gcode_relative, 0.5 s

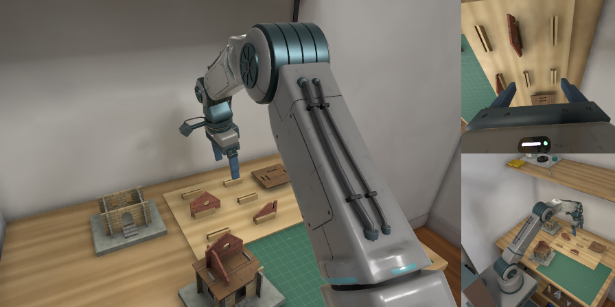R 688 -110 120, 0 -16 -99, 100 2 0, 94. Base. Camera 23 202 592, 77 -38 -51, -43 -90 1

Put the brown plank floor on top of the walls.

G91 G1 X10.2 Y-116.4 Z-29.7 A-13.5 B0.0 C0.5 S109.7
